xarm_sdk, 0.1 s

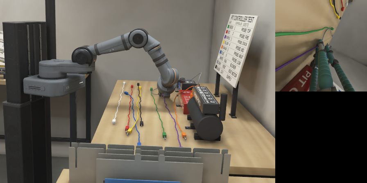R 532 389 883, -30 81 -50, -90 -7 43, 28. Base. Camera 1033 -1457 1347, -33 92 -23, 94 34 3
arm.set_servo_cartesian([531.8, 388.8, 883.3, 139.4, 48.8, -118.2])
arm.set_gripper_position(189)
base.move(0.0, 0.0, 0.0)

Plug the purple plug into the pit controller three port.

arm.set_servo_cartesian([531.8, 388.8, 882.3, 139.4, 48.8, -118.2])
arm.set_gripper_position(3)
